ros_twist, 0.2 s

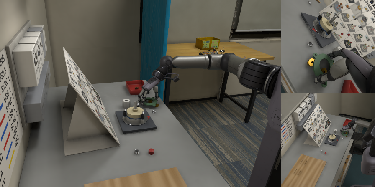R 258 -545 20, 0 0 -100, 100 -7 0, 72, tips 13 -2 105, 20 82 106, 5 81 105, -8 34 52. Base. Camera 872 263 546, -51 -74 -43, -83 56 4

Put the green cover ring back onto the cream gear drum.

twist: {linear: {x: -0.001, y: 0.003, z: 0.028}, angular: {x: 0.00, y: 0.00, z: 0.00}}
gripper: {position: 0.057}
thumb: {thumb_x: 0.000, thumb_y: 0.000, thumb_z: 0.000}
index: {index_x: 0.000, index_y: 0.000, index_z: 0.000}
middle: {middle_x: 0.000, middle_y: 0.000, middle_z: 0.000}
ring: {ring_x: 0.000, ring_y: 0.000, ring_z: -0.006}
cmd_vel: {linear: {x: 0.000, y: 0.000}, angular: {z: 0.00}}
